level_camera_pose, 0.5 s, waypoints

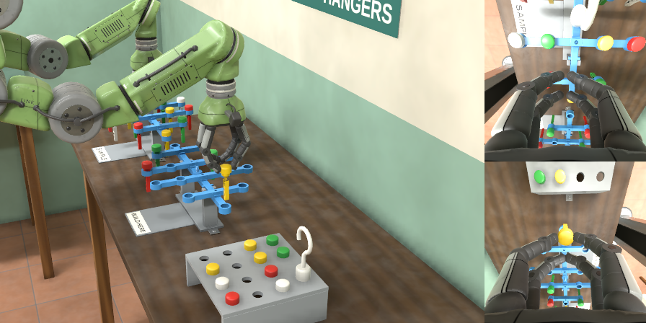R -43 545 1199, 1 100 -1, -92 0 -39, 19, tips 18 -17 146, 18 19 147, -18 6 142, -18 -6 142. L -265 574 1689, -1 100 0, 92 1 39, 3, tips 18 9 147, 18 -9 147, -18 -10 147, -18 10 147. Base. Camera 1584, 0 41 91, 100 0 0
R489636550501600499408500461019t500500500i500500500m500500500r500500500 L434643672499600500592501539003t500500500i500500500m500500500r500500500 B500500500

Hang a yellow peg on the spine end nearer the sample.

R473633594500600500408500461004t500515494i500478492m500492496r500508496 L434644672499600500592501539003
